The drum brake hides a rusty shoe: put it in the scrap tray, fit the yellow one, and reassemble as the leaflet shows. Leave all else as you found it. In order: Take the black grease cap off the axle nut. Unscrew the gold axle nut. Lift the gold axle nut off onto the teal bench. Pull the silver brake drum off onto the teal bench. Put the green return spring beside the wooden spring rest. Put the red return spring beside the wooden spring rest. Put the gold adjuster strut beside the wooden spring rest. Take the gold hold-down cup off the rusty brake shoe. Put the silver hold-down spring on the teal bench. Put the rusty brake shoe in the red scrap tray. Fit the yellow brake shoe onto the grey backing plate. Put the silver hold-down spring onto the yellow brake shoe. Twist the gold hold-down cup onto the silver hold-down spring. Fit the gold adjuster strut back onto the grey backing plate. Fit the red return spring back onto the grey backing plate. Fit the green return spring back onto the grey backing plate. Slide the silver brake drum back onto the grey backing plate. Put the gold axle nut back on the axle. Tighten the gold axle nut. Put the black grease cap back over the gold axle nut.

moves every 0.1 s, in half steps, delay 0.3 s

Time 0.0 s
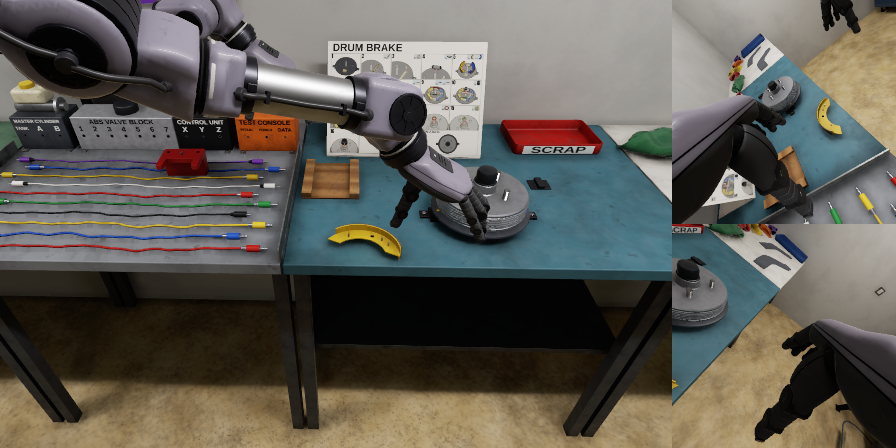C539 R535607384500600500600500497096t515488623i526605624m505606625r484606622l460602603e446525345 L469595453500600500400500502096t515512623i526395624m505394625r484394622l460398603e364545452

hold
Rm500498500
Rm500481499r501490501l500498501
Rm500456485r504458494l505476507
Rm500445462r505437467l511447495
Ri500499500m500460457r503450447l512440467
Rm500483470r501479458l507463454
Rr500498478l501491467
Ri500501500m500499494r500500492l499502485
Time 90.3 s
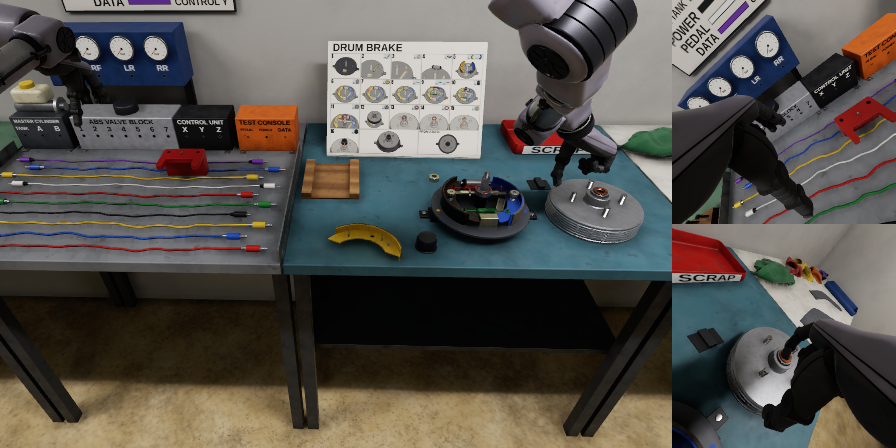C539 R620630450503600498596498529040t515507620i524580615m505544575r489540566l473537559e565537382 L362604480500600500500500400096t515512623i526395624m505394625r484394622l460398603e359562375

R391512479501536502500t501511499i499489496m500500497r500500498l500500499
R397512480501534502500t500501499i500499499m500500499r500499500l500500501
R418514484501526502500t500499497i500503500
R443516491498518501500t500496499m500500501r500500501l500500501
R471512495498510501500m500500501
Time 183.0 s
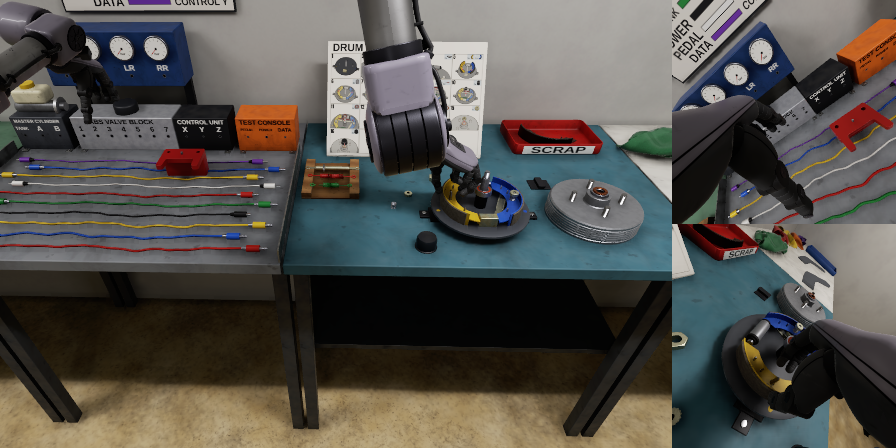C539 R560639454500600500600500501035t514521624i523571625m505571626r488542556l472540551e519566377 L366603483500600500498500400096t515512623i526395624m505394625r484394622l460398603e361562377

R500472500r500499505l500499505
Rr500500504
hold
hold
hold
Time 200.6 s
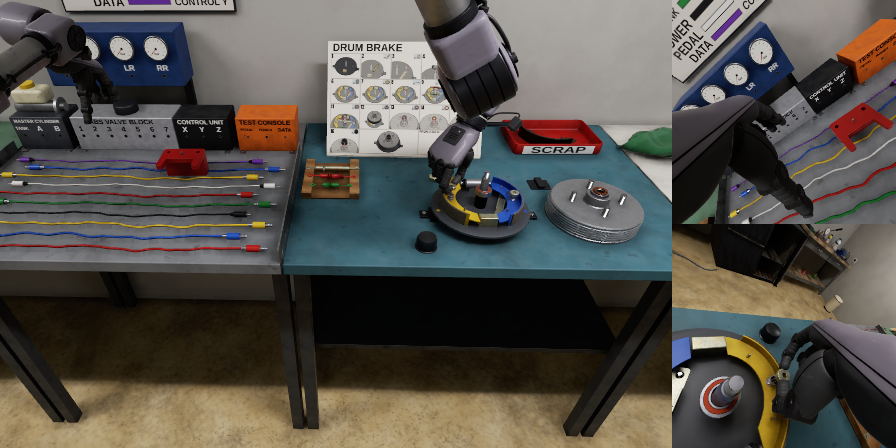C539 R559640454500600501428500431005t515531608i522559610m505545563r488543555l472540551e547560407 L366603483500600500498500400096t515512623i526395624m505394625r484394622l460398603e361562377

R498500501500498500500
R500502503
R501506502
R500510500
R499512498
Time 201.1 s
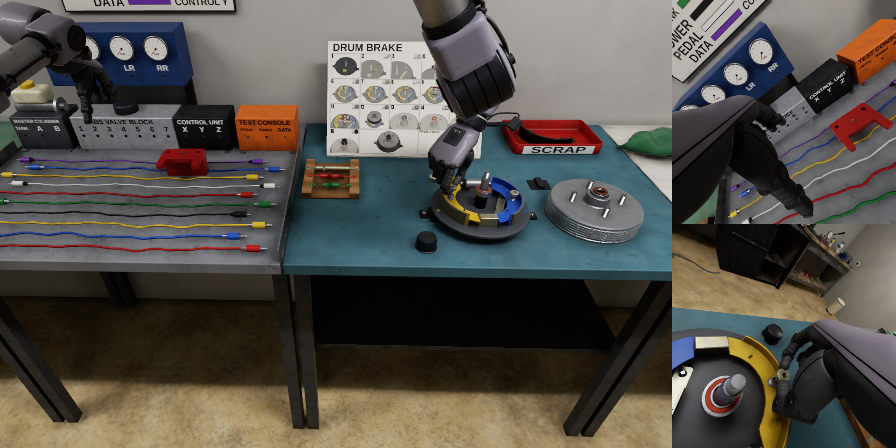C539 R559641454500600500429500430005t515531608i522559610m505545563r488543555l472540551e547560407 L366604483500600500498500400096t515512623i526395624m505394625r484394622l460398603e361562377

R500512500
R500510500
R500508500
hold
R500500500
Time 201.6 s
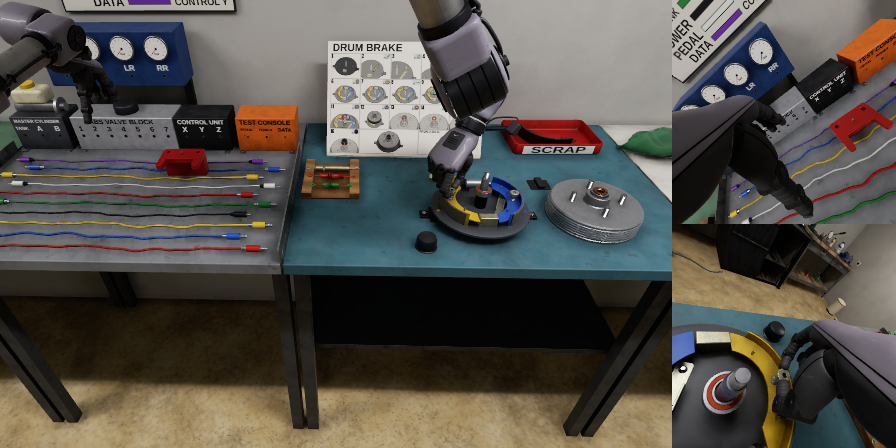C539 R559643454500600500429500430005t515531608i522559610m505545563r488543555l472540551e545561409 L366603483500600500498500400096t515512623i526395624m505394625r484394622l460398603e361562377

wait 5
R501500502502510499500
R502500503502520499500
R502500503502530499500
R502500503500540500500
R502498503501552502500
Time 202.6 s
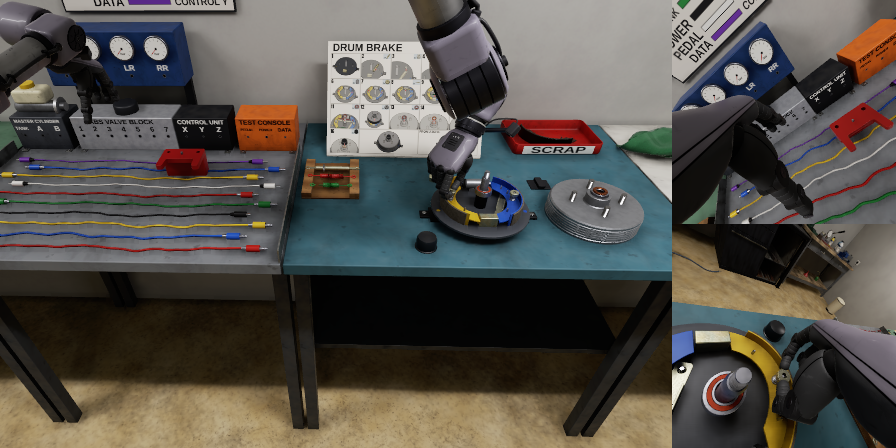C539 R559644454500600500427500432005t515531608i522558609m505545563r488543555l472540551e546561409 L366603483500600500498500400096t515512623i526395624m505394625r484394622l460398603e361562377

R502498503501564502500
R504498502502576499500
R505498504502590499500
R505500504501602502500
R505500504501614502500
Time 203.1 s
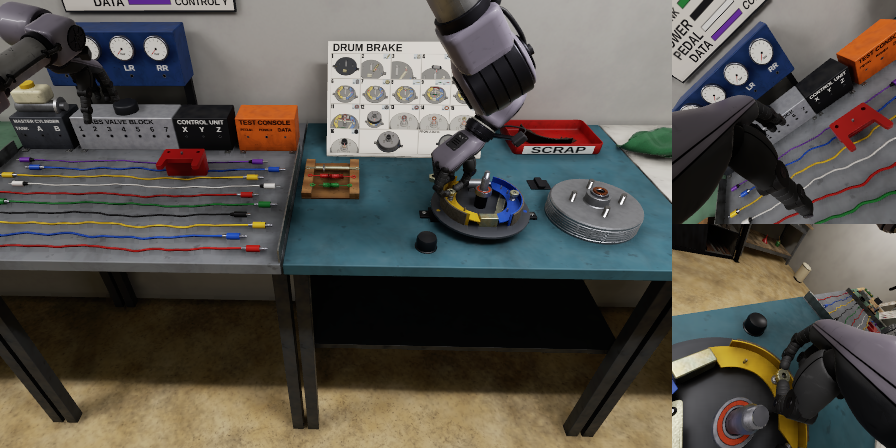C539 R559644455500600500406500466005t515531608i522559610m505545563r488543555l472540551e553556403 L366604483500600500498500400096t515512623i526395624m505394625r484394622l460398603e361562377

R507500502503620500500
R508500501503614500500
R507500500503600500500
R506500501502582499500
R506502501502574499500
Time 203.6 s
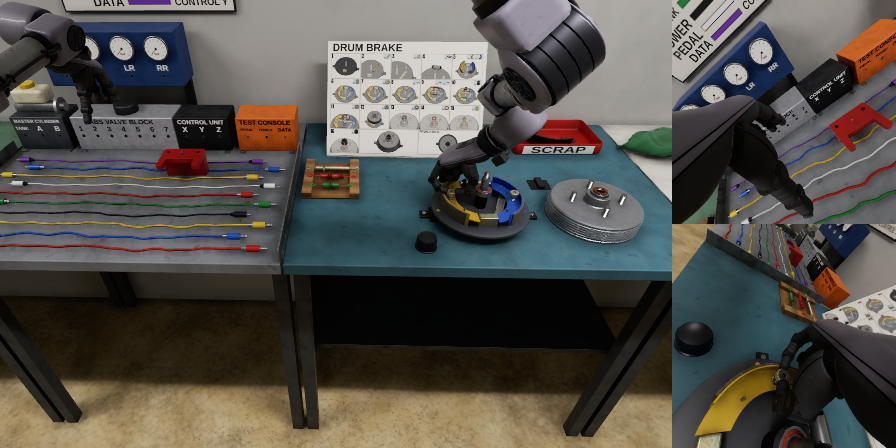C539 R560644455501600500412501548005t515532608i522559610m505545563r488543555l472540551e563544384 L366604482500600500498500400096t515512623i526395624m505394625r484394622l460398603e361562377

R504502499502570499500
R504500499502568499500
R504500499502566499500
R503500500502566499500
R502500499502570499500
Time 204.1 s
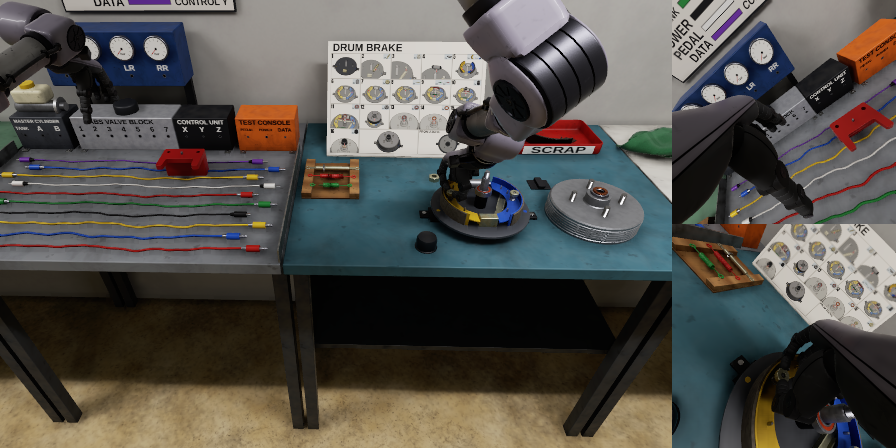C539 R561644455500600500482500598005t516532608i522559609m505545563r488543555l472540551e553546369 L366603483500600500498500400096t515512623i526395624m505394625r484394622l460398603e361562377

R502500499502572499500
R502500499500576500500
R502500499500590500500
R502500499500606500500
R502498499503616500500
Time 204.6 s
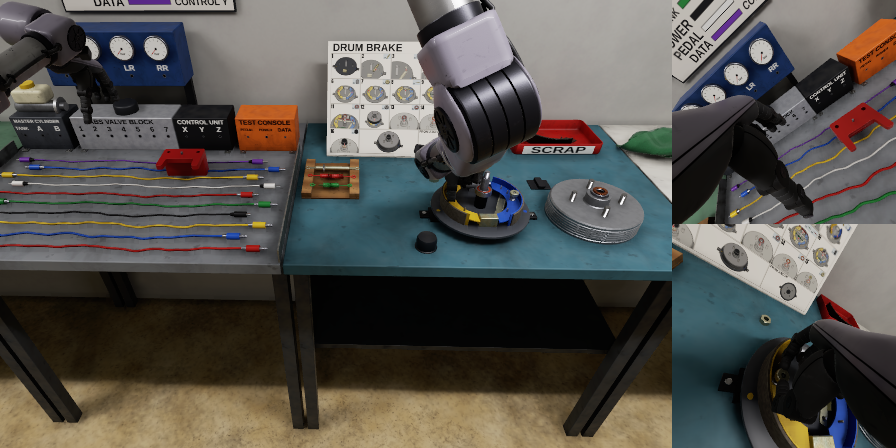C539 R561644454500600500544500590005t515531608i522558609m505545563r488543555l472540551e537554364 L366603483500600500498500400096t515512623i526395624m505394625r484394622l460398603e361562377

R502498499500620500500t504509496
R499498498500618500500
R495498504500612500500
R494496509500572500500
Rt505510496i499492497
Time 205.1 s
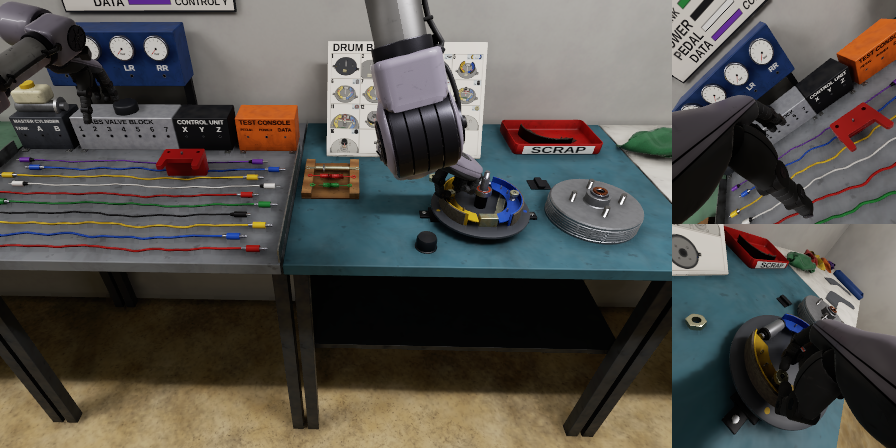C539 R561644453500600501599500517004t512531608i522557609m505545563r488543555l472540551e522565374 L366604482500600500498500400096t515512623i526395624m505394625r484394622l460398603e361562377

R500498513
R500498513501500502500
hold
hold
R500498513t506505497i500496497m500500502r500499503l500499502
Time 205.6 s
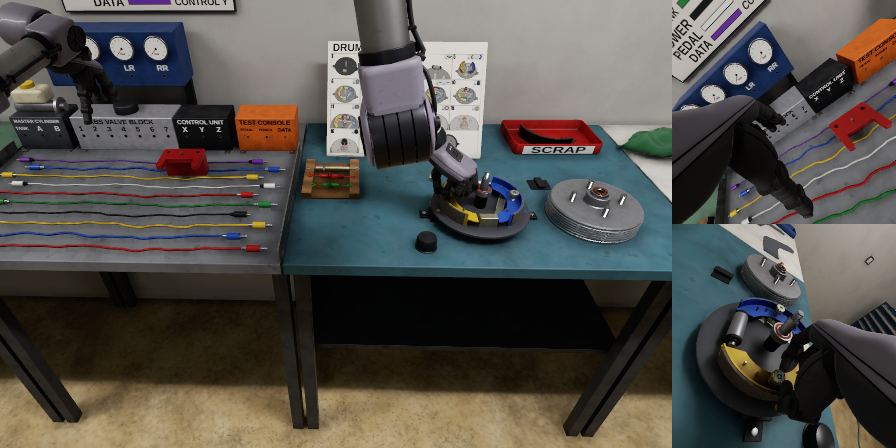C539 R561644452501600500593499464002t511533608i522556609m505545563r488543555l472540551e518569386 L366604482500600500498500400096t515512623i526395624m505394625r484394622l460398603e361562377

Rt505498499i500505500m500499507r500499505l501498505
Rt505492501i501511501m500499508r500496507l500499506
Rt505491501i501511501m500500506r500498507l500500506
R502498506t504493501i501508501m500500505r500499506l500499504
R500496497t501498500i500503500r500501503
R500476497l500499501
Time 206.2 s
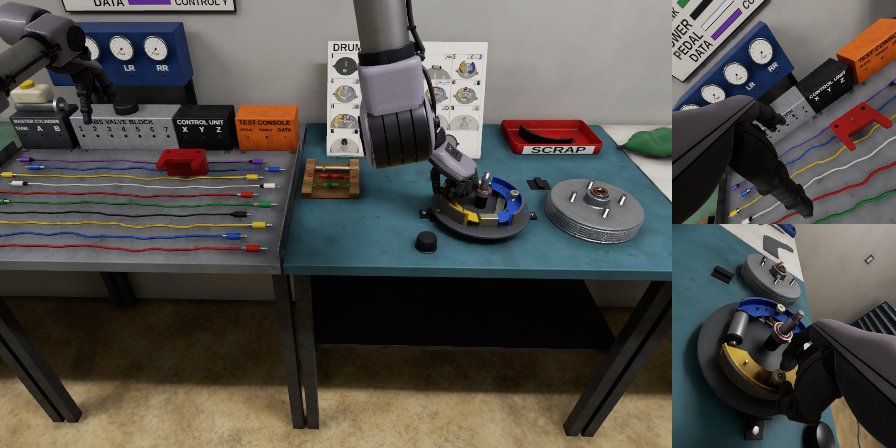C539 R560644452501600500593499464004t511532608i522559609m505544568r488541559l473539554e518569386 L366604482500600500498500400096t515512623i526395624m505394625r484394622l460398603e361562377

R500452500i500499500
R500432500t499500500
R500422500
R500432500
R500450500
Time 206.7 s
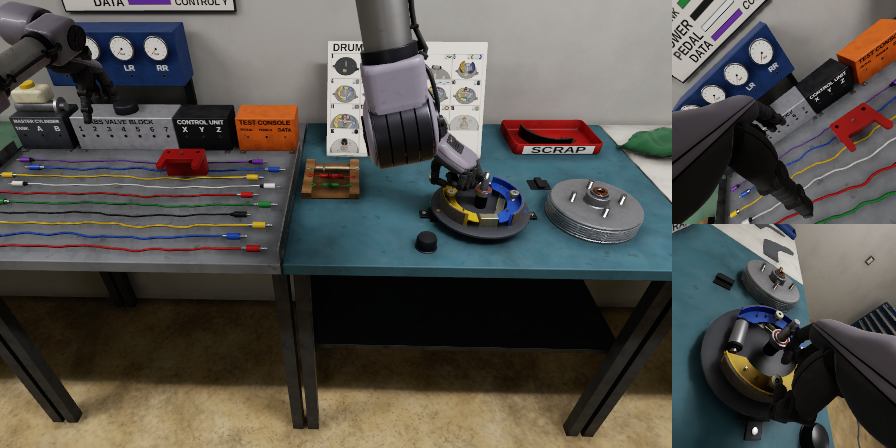C539 R561638454501600501593500464016t516525609i523568610m505543574r489540566l473538559e519569385 L366603483500600500498500400096t515512623i526395624m505394625r484394622l460398603e361562377

R500474500
hold
hold
hold
Rt500498503i500504505
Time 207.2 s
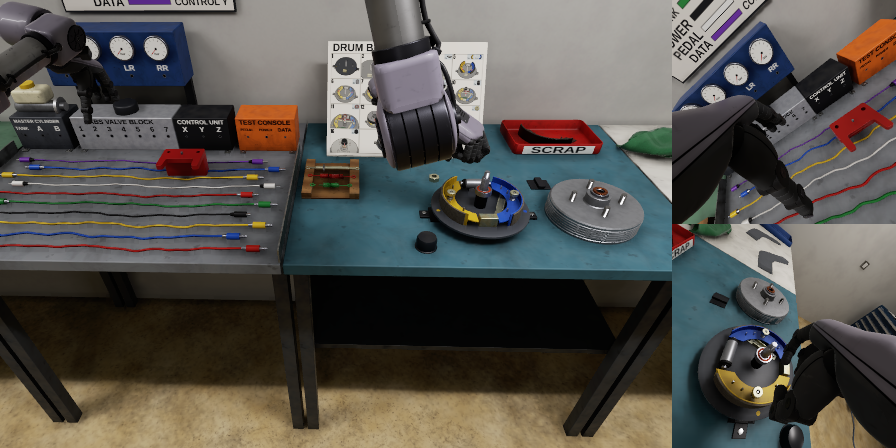C539 R561623453500600501593500464015t515525609i523567610m505543574r489540566l473538559e523567381 L366604483500600500498500400096t515512623i526395624m505394625r484394622l460398603e361562377

Rt499489512i501516514
Rt499474515i502529515
Rt500469510i502528509
Rt501477502i502519500
Rt501488498
Rt500495499
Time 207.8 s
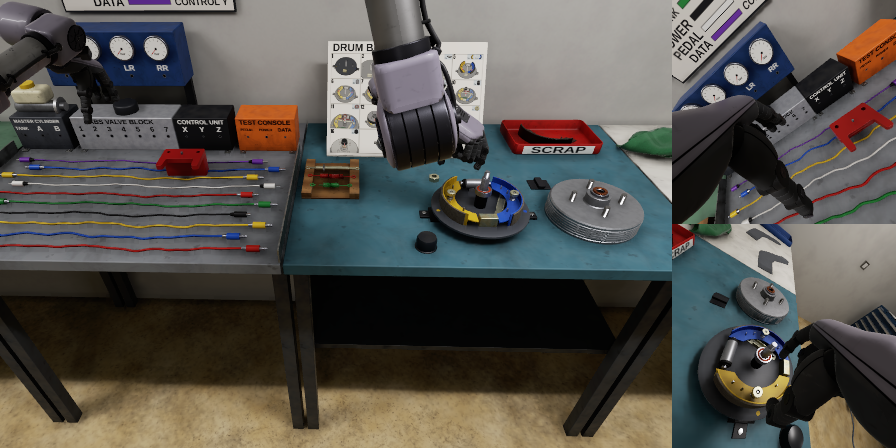C539 R561623454500600501593500464046t514506623i525592626m505543574r489540566l473538559e523567382 L366603483500600500498500400096t515512623i526395624m505394625r484394622l460398603e361562377

hold
Rt500499500
Rt500503501i500499501
R500482500t500507501i499492501
R500456500t500504501i499491501
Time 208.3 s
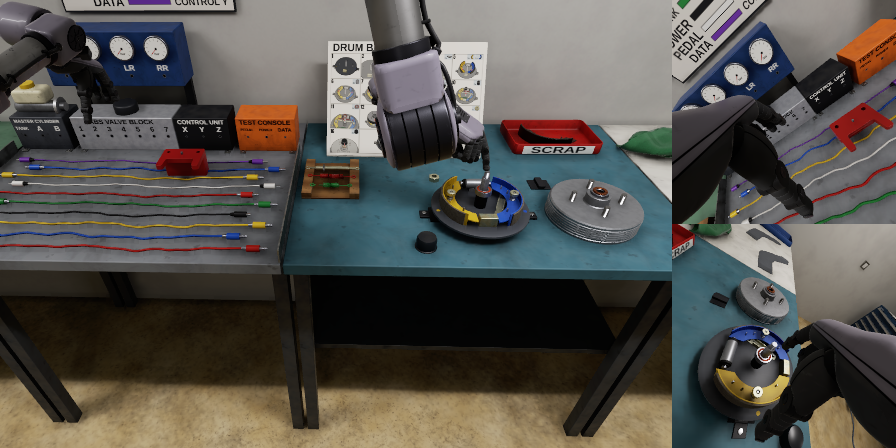C539 R561623454500600501593500464071t515488623i526604624m505543574r489540566l473538559e523567382 L366603483500600500498500400096t515512623i526395624m505394625r484394622l460398603e361562377

R486460511500478500500t500504500
R462486529500444500500t500502500i500499500
R442512539500420500500t500508501i500495501m500500499
R439520542499412498500t500502500i500499500m500500501
R440520543502412499500t500501500i500501500m500500501
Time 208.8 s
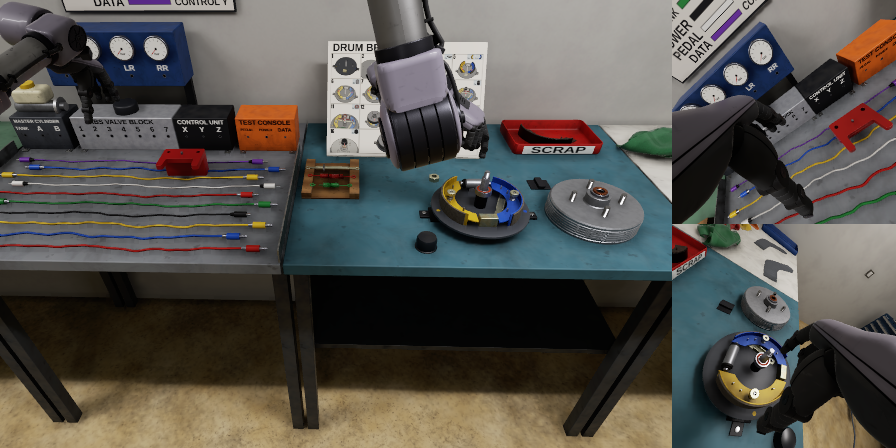C539 R560617454500600501595500470061t515493624i525596626m505543574r489540566l473538559e524566380 L366604483500600500498500400096t515512623i526395624m505394625r484394622l460398603e361562377

R438520544502410499500
R437520543502410499500
R437522543501408502500
R440520543501412502500
R441520545503412500500
